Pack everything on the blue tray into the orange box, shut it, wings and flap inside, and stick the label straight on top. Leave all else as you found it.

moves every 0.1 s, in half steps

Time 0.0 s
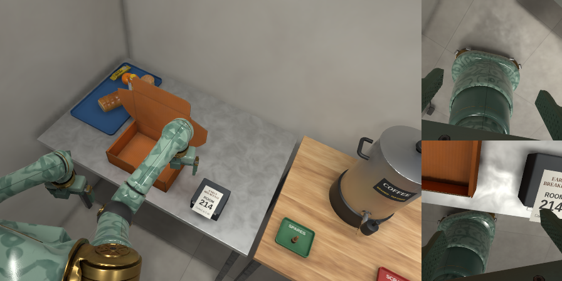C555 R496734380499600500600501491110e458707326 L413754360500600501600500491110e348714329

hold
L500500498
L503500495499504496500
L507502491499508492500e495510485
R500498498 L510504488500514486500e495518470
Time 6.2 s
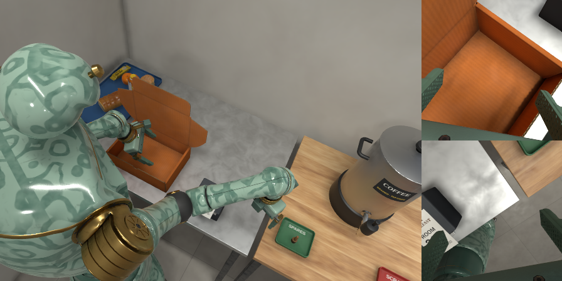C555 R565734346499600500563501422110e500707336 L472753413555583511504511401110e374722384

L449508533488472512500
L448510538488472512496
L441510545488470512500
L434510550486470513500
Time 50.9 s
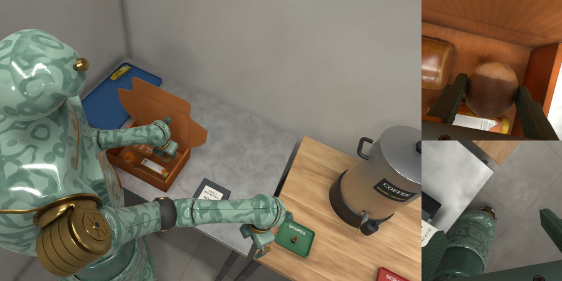C555 R556734325499600500543501410110e490707330 L486768419514595528589500455057e407726403

L498546500
L500534498
L500526500500500500519
L498516500
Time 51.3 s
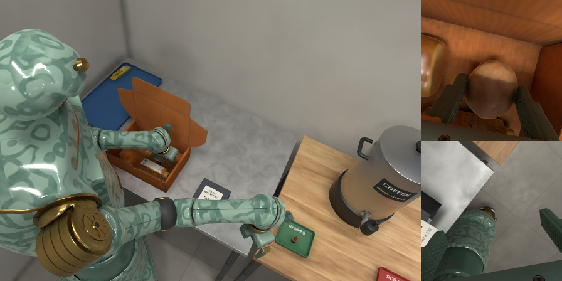C555 R556734325499600500543501410110e490707330 L486776419514595528589500455062e406726406

hold
hold
hold
hold
L500472500
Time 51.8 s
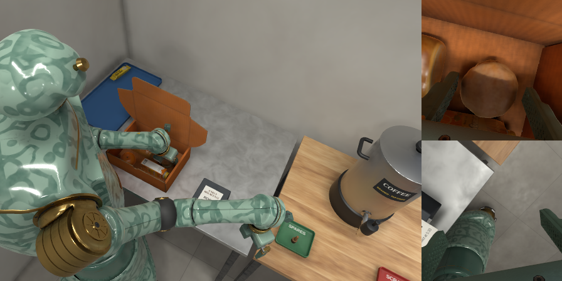C555 R556734325499600500543501410110e490707330 L486777419514595528589500455076e406726406

L494448501500498500500e497502484
L463440510500492502500e479502475
L431444522501484504497e457500465
L410456530501476504500e443496463
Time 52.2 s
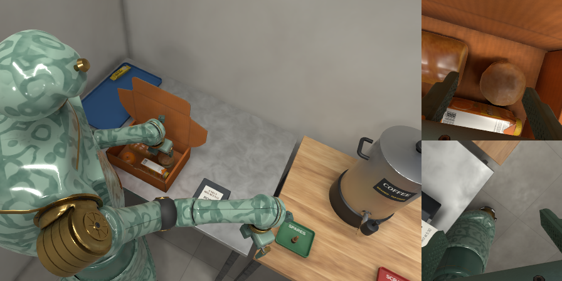C555 R556734325499600500543501410110e490707331 L478765421511595528592500461075e401726400

L399470536501470504500e435492467
L395480541500466502497e430488472
L396484543502462498500e427484476
L394486547501458496497e424480483
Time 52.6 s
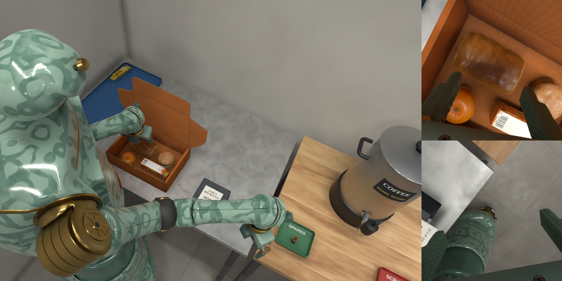C555 R556734325499600500543501410110e490707330 L456760429505595530599500485070e385724394

L399490550503456491500e427476486
L411494550502456489497e431474490
L421496548504458487500e440472492
L433498546504460487497e448474495
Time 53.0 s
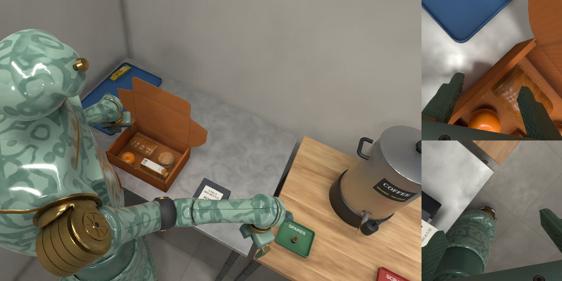C555 R556734325499600500543501410110e490707330 L436758440503595532598492517064e370718391

L439500547503462485500e455476496
L439502555505456481497e455474496
L436504566504448475500e460474493
L440504573505446471497e472478491
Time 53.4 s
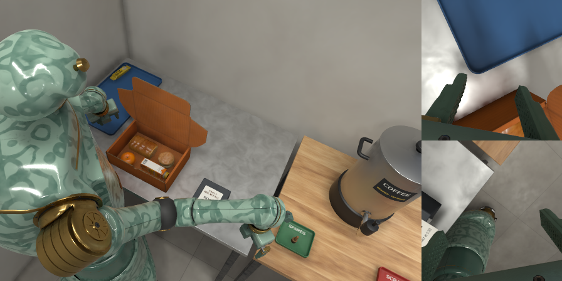C555 R556734325499600500543501410110e490707330 L422759452505593535584477549058e361712390

L448506574505446471500e484488491
L456508575505446469500e497498496
L463508580504448467497e507506503
L470508582504448465500e518514509
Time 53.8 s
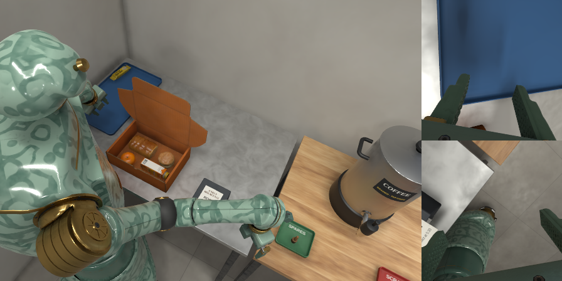C555 R556734325499600500543501410110e490707331 L412760469512590542550458576052e359711390

L476508583502448465500e527520518
L483506586502450465500e535524526
L489506589500450464500e540526534
L495506590500450464500e544528543
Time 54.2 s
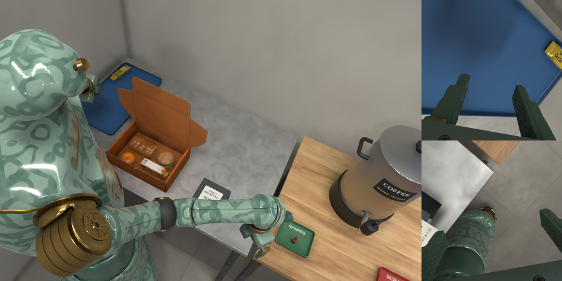C555 R556734325499600500543501410110e490707330 L407762488518586548505450586052e366716395

L500506593498450464500
L507506596497452462500
L511504600495452462500
L518502600493452461500
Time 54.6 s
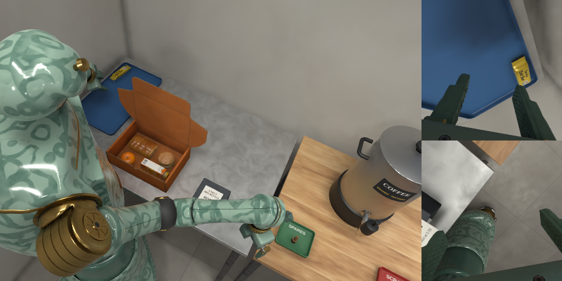C555 R556734325499600500543501410110e490707331 L407763509523581554459457581052e377721409

L520500604491452461500
L525500605491454463500
L528498601490458465500
L524498577491470473500e567486570
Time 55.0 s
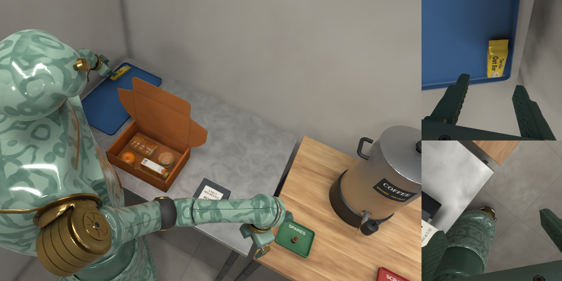C555 R556734325499600500543501410110e490707331 L410763532527577558425479562052e391721428

L517498552495480483500e553486548
L512498524499490492500
L507498507500496498500
hold
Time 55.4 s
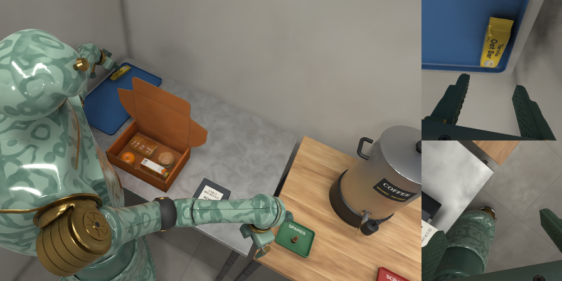C555 R556734325499600500543501410110e490707330 L412763539528576559417488555052e398719434

hold
hold
hold
L506516509497494492497
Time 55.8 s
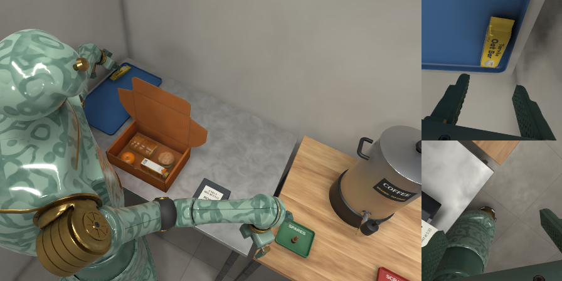C555 R556734325499600500543501410110e490707330 L413763539528576559417488554052e398719434

L512536522492486487500
L515552528492484487497
L517558527494486489500
L514548520497492492500
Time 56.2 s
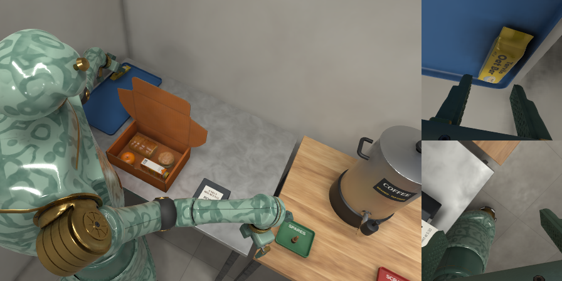C555 R556734325499600500543501410110e490707330 L416775546529577557411499546046e401715443

L511534514
L508524509500500500500
L507516505
L509512503500500500497
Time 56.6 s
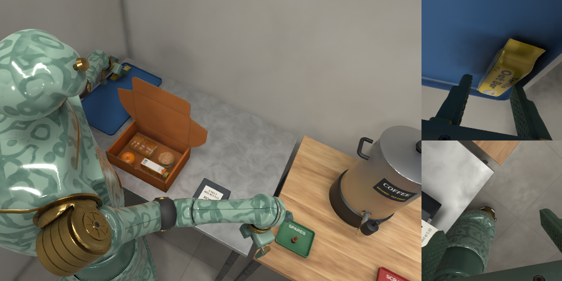C555 R556734325499600500543501410110e490707330 L418780547529577557411500546046e402711448

L508510501
L506510499
L504510499
L502506500
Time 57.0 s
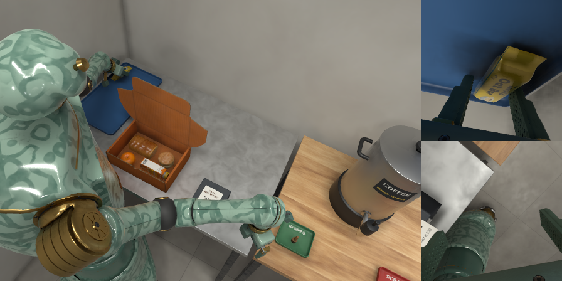C555 R556734325499600500543501410110e490707330 L419782548529577557411500545043e403710450

hold
hold
L500500500500500500497
hold
L500498500500500500497
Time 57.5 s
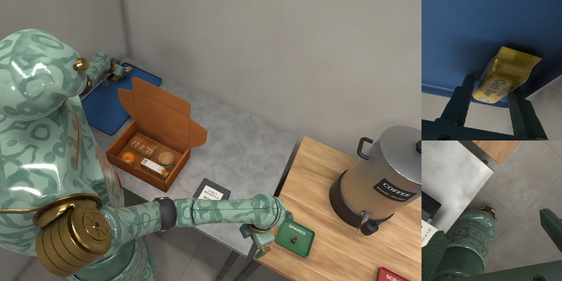C555 R556734325499600500543501410110e490707330 L419783548529577557411500545040e403709451

hold
L500500498500500500497
hold
L500500500500500500497
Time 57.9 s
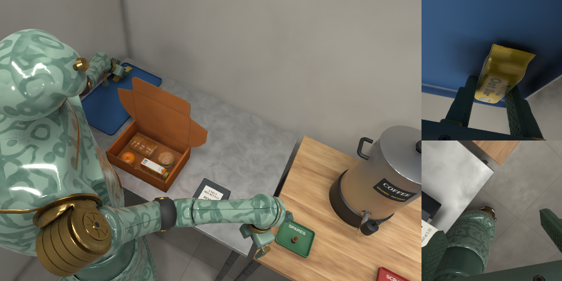C555 R556734325499600500543501410110e490707330 L420783548529577557411500545034e403710450

L500498500
hold
hold
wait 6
L501476494
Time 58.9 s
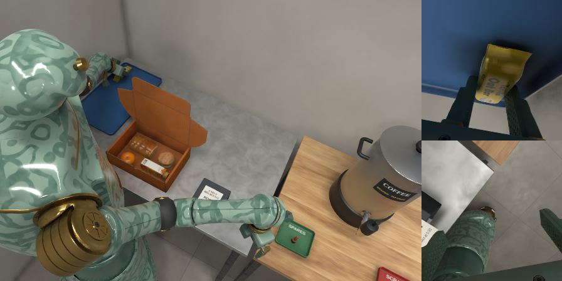C555 R556734325499600500543501410110e490707330 L420782548529577557411500545033e403710450

L499454482504500499500
L495462446510500496500
L491482412515498491500
L486492397519500491500e475552366
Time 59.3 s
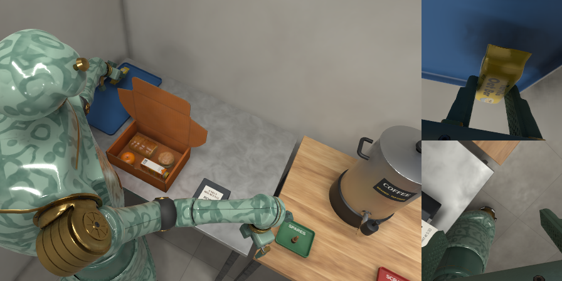C555 R556734325499600500543501410110e490707330 L419775534531571563411500545033e403720432

L483494393519504493500e463536370
L483492391519510493500
L481486394517516495500
L479482394518522497500
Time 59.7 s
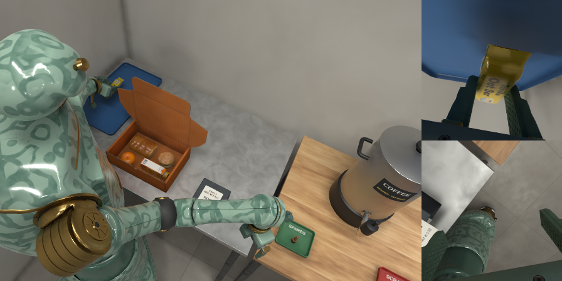C555 R556734325499600500543501410110e490707330 L415773510540560569415496552033e394726404

L479478392518528499500e410478402
L481474392517534503500e390462416
L485470391515540505500e396452429
L493468392514546508500
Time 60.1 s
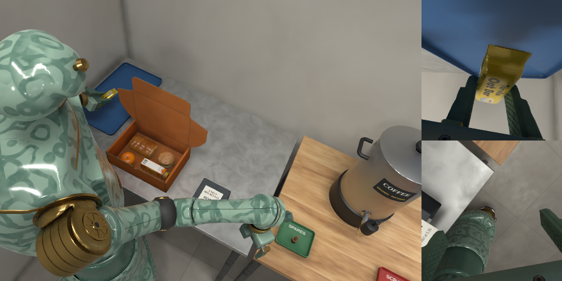C555 R556734325499600500543501410110e490707331 L412767487555554563432486572033e374718384

L500466394512548512500
L507470410508546513500
L511478423504540511500
L523478421502542512500e464466482
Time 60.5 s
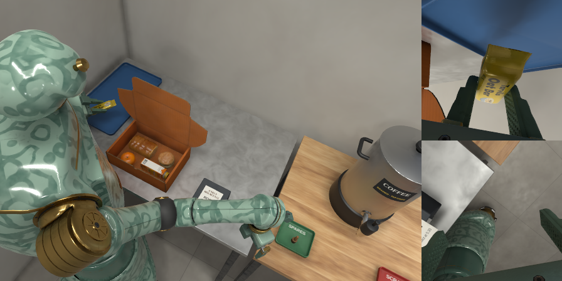C555 R556734325499600500543501410110e490707330 L415761467567558546460476588033e362709375

L535478411500548514500e467468485
L546480405499550516500e468472493
L558482403497550517500e474480503
L569486405493546516500e486492511
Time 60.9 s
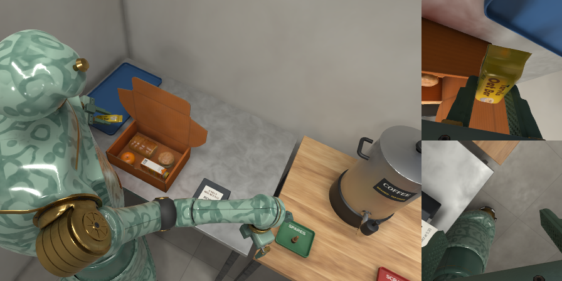C555 R556734325499600500543501410110e490707330 L426756447572567520496475597033e356703373

L574492410490540514500e499506516
L579496415490536512500e512520520
L581500419490532510500e523530524
L584504422488528510500e537538524
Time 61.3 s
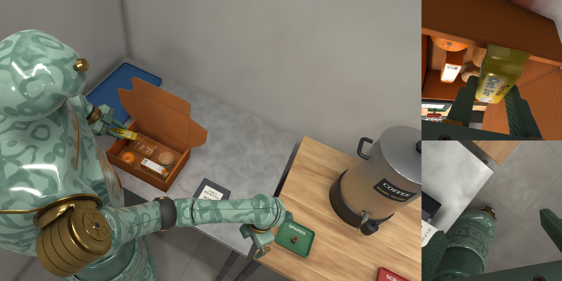C555 R556734325499600500543501410110e490707330 L444756429568573497523483596033e359706376

L587504426488526510500e549542524
L587506428487522508500e558542520
L587508430487520506500e562540520
L586508434489518506500e558538530
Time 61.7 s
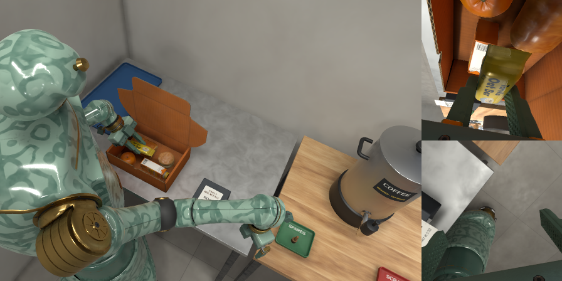C555 R556734325499600500543501410110e490707330 L464757414562576480538493592033e371715380

L581508439489514506500e555534535
L563508452491510506500e547524524
L543504468494506503500e532516521
L521502482496504501500e513508516
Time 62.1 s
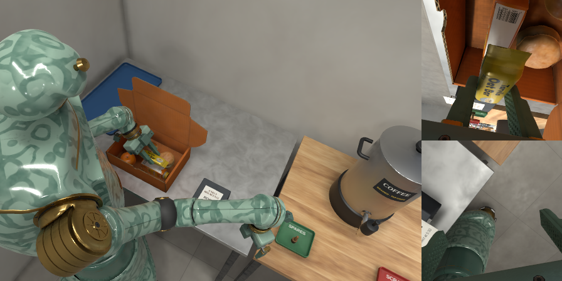C555 R556734325499600500543501410110e490707330 L476759405557577472545500590033e381721386

L505500495
hold
hold
L495516505
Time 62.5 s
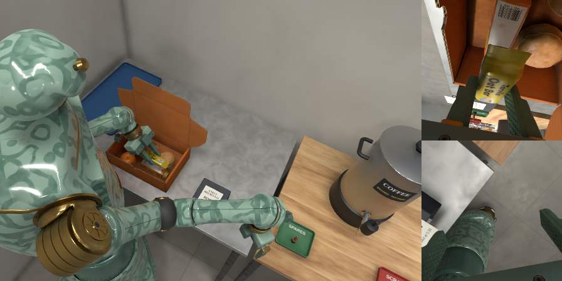C555 R556734325499600500543501410110e490707330 L477759405557577471545500589033e381721387

L489534508
L491542506
L496540501
L498534500
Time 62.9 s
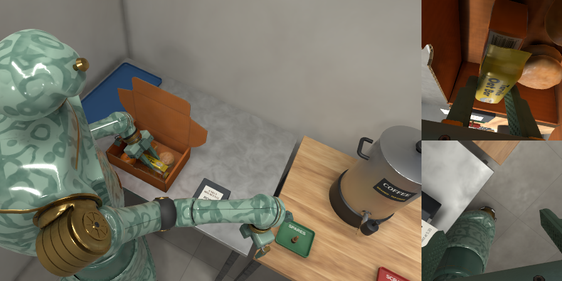C555 R556734325499600500543501410110e490707330 L475768406557577471545500589033e380721387

L500528500500500500509
L500516500
hold
hold
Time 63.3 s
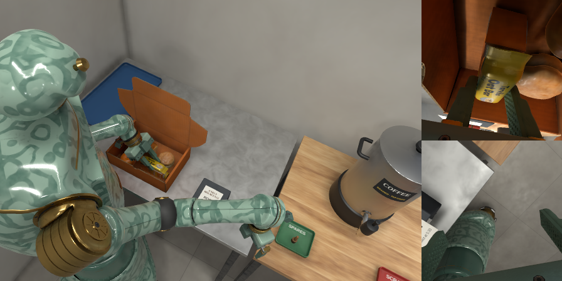C555 R556734325499600500543501410110e490707330 L475771406557577471545500589033e380721388

hold
hold
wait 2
L500480500
L500460500
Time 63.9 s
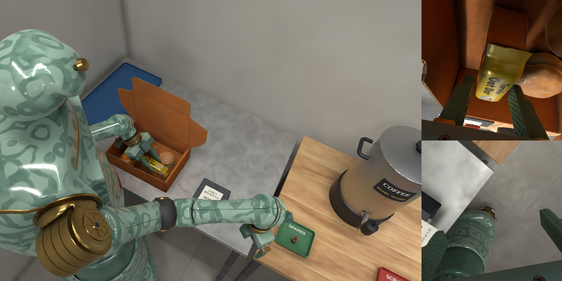C555 R556734325499600500543501410110e490707330 L475770406557576471545500589042e380721388

L500446500
L500438500
L500446500
L500462500500500500500
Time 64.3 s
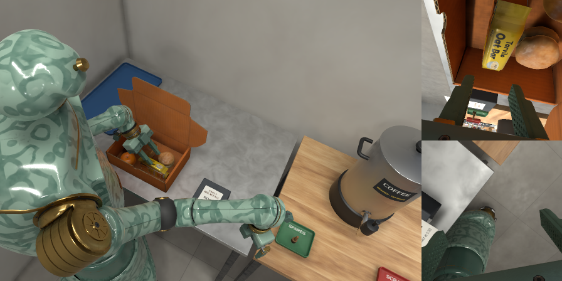C555 R556734325499600500543501410110e490707330 L475757406557577471545500589042e380721388

L500482500
hold
hold
hold
B498499506
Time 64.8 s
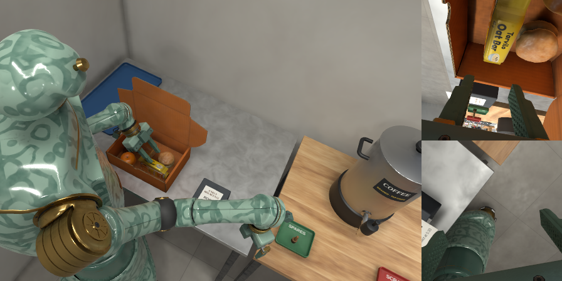C555 R556734325499600500543501410110e490707330 L475755406557577471545500589042e380721389

B496497517
L498498498 B493495529
B490493540
B487491549
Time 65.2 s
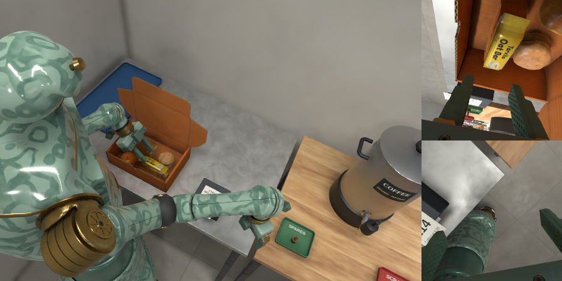C555 R555734333499600500550501413110e489707333 L468755407559577476538500593042e375721382

B486489558
B484488566
B483487571
B482486574
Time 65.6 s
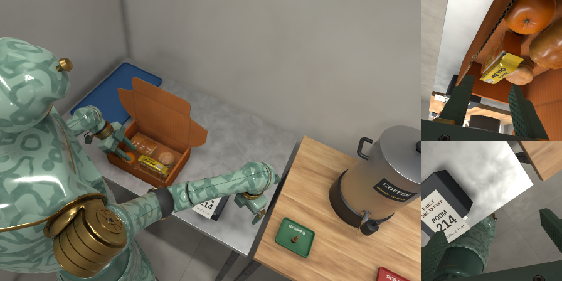C555 R551734352499600500566501425110e486707339 L451755408563577488519500598042e364721364

B481486575
B481486576
B482487574
B484488569
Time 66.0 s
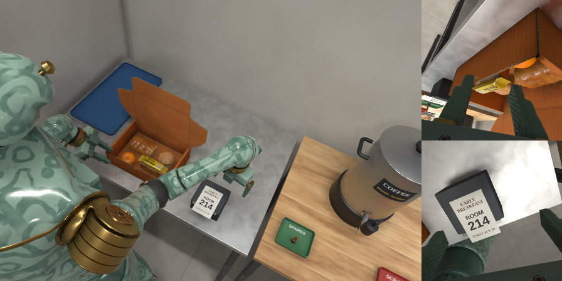C555 R541734372499600500581501442110e481707345 L431755403564577503496500600042e356721342

B485488563
B486489556
B488492546
B491494536
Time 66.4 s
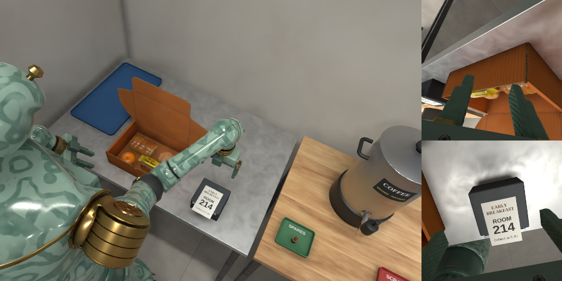C555 R531734386499600500590501457110e477707348 L417755397563577514478500598042e355721324

B494496525
B497498513
hold
hold
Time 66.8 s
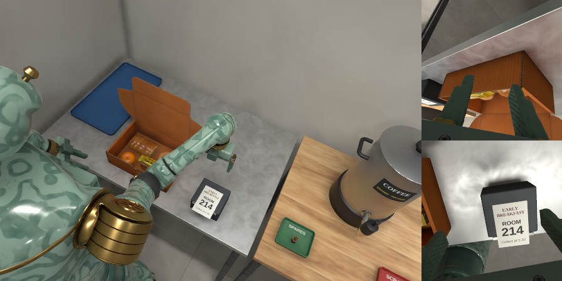C555 R528734389499600500592501461110e475707349 L414755396562577517474500596042e354721319

B499500499
B492503494
B481508483
B472513474
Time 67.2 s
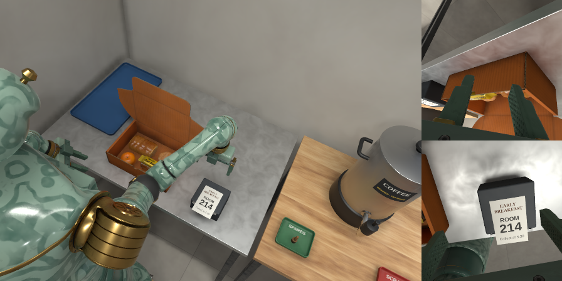C555 R527735384499600499591501459110e473707345 L413755393562577515476500597042e352721317

B470513473
B477510479
B489504490
hold
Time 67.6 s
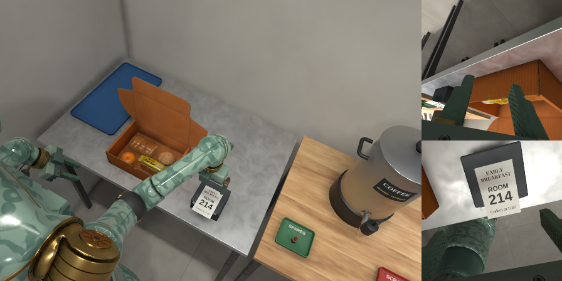C555 R522733369499600500589501454110e467707334 L409755385563576512482500598042e344721314

hold
hold
hold
hold
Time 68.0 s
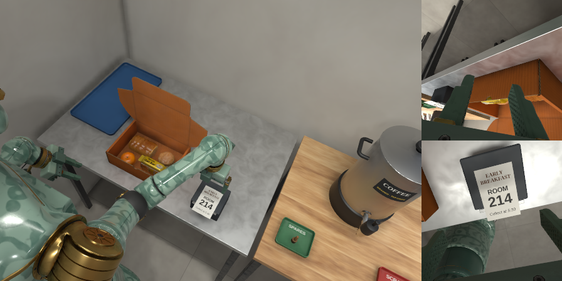C555 R523734370499600500589501454110e468707334 L410755385563577512482500598042e345721314

hold
hold
hold
hold
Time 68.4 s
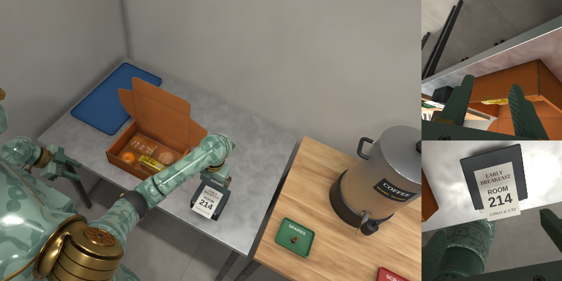C555 R523734370499600500589501454110e468707334 L410755386563577511482500598042e345721314

R500504500e498504502 L500504500e494504503
R500518500e497514505 L500516500e483516509
R500534500e493530509 L500532500e476530512
R500546500e495542507 L498546500e474538513
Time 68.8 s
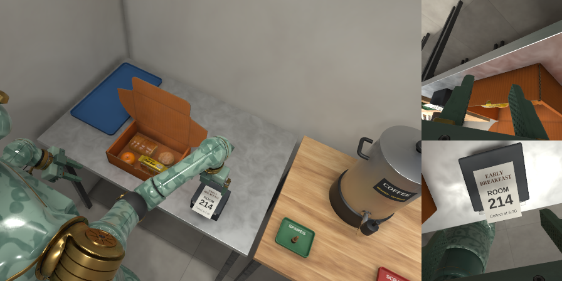C555 R523738370499600500589501454110e467711335 L410759386563577511482500598042e342725315

R500552500e500550500 L500554500e476538512
R500550500498500500500e500546500 L500548498e480536512
R500546500e499542504 L498540498e484536511
R500546500498500500500e499542506 L500536500500500500500e486536511
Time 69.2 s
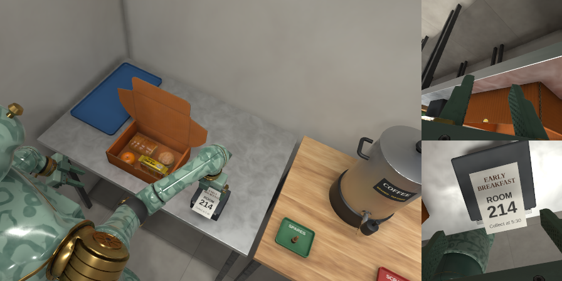C555 R523750370499600499589501454110e467721335 L410770385563577511482500598042e337733318

R500546500498500502500e501542506 L500536500e484536513
R500538500498500502500e495536515 L500528500e482536513
R500518500e491518518 L500512500e482524513
Le490508510
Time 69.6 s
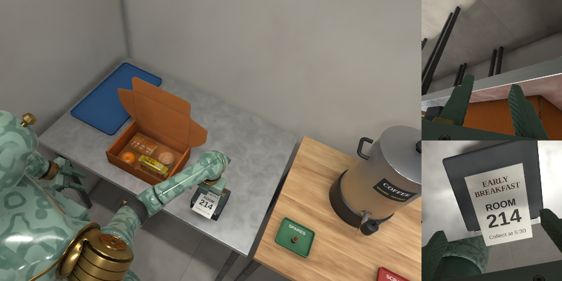C555 R523757370498600498589501454110e466728338 L410776386563577511482500598042e333740320

hold
hold
hold
R503500506503474495488 L506494513500502500497
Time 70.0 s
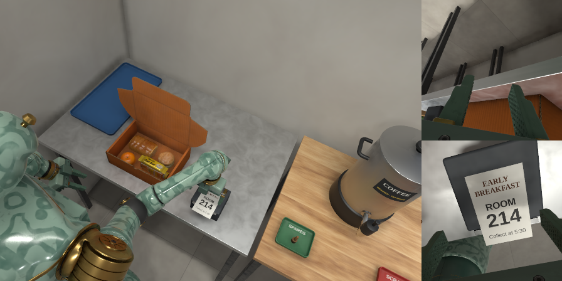C555 R523757370498600498589501454110e466728338 L410776385563577511482500598042e333740321

R506500511505448493476 L512490524500504500500
R508498513507436491500 L515490528502506502500
R509496515508432490488 L516488532504508501500
R509492515508434488500 L514488536504510501500
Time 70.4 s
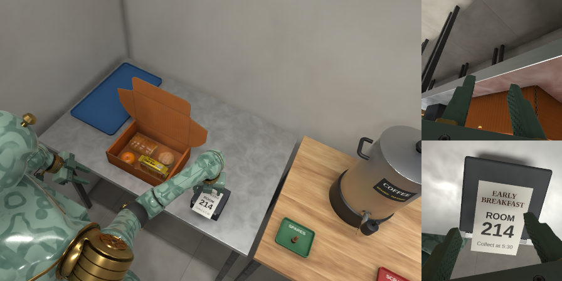C555 R525757373504600504600496497074e467730335 L413773392563577510486499599039e335743329

R509490517506432487488 L513488538506512501500
R509488519506432487500 L512488543510514500500
R510486521508434486488 L510488545512516500500
R510482521507432484500e514508489 L508490547514520500500
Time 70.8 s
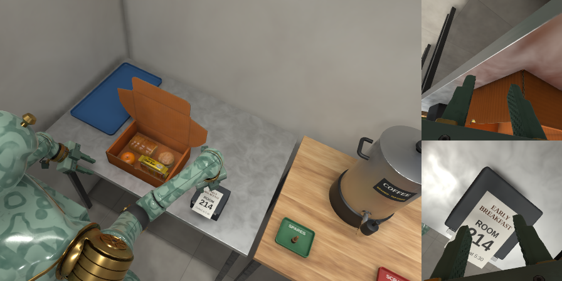C555 R527754377509599513587486546050e468731334 L416771401564577508497492600039e336744342

R510480521505434485490e520506488 L507490550516524499500
R512478522505434485500 L507490554520526499500
R512476524505436485500 L505492554522528498500
R510472523503438485500 L502492557524532498500
